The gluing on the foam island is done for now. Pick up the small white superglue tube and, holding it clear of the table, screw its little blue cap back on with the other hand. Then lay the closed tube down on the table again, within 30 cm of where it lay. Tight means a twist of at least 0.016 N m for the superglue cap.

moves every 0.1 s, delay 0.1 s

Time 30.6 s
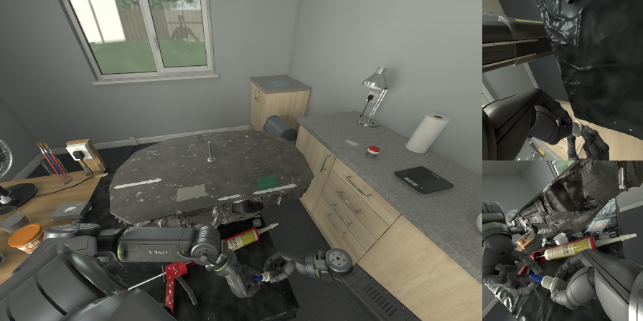C539 R525657301420537452455518588018t512524604i520554605m506554605r491536547l482535543e593614235 L515652297582549528510438578002t512470604i519458605m506451605r491464547l482465543e410603296

L501498500512506504500
hold
R500499498
hold
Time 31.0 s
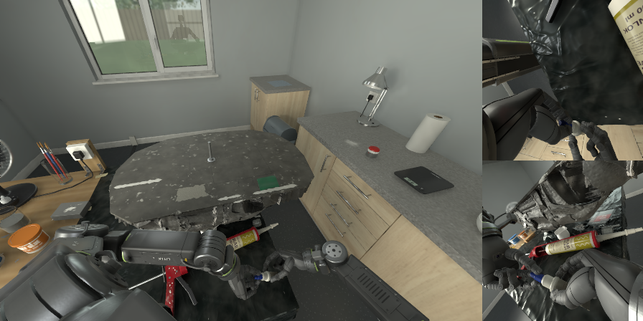C539 R525657301424535445451526584018t513523604i520554605m506554605r491536547l482535543e592612239 L515652298582549529523425562003t512470604i519458605m506451605r491464547l482465543e413605297

L501499499
L501499499499500500500t502493498i500502499m499506497
L501499499498501502500t499500500i500501500m500501500
L500498498497502503500t500501500i500499500m500499500
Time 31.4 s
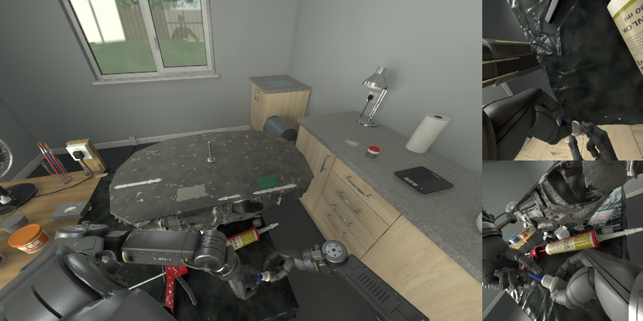C539 R525657301424535445451526583018t513523604i520554605m506554605r491536547l482535543e592612239 L515652298582549529523425562003t512470604i519458605m506451605r491464547l482465543e413605297

L500498498497502504500t500502500i500498500m501498500
R500499498502502501500 L500499498491497501500t500502500i500497500m500497500
R501499498506505502500 L500499498480488496500t500503500i500497500m500497500
R501499497511508504500 L500499498467479491500t500507500i500487500m500493499r500500501l500502502
